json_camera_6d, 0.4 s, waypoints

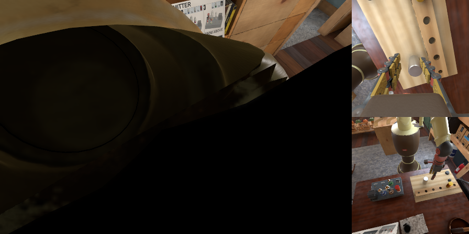R -228 50 575, -9 44 89, -18 -89 42, 49. Camera 707, 10 -44 -89
{"arm": {"position": [-0.228, 0.050, 0.575], "rotation": [-0.980, 0.121, -0.160, -0.178, -0.888, 0.424], "gripper": 0.049}}

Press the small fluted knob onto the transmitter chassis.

{"arm": {"position": [-0.277, 0.067, 0.572], "rotation": [-0.798, 0.500, -0.337, -0.595, -0.740, 0.312], "gripper": 0.049}}
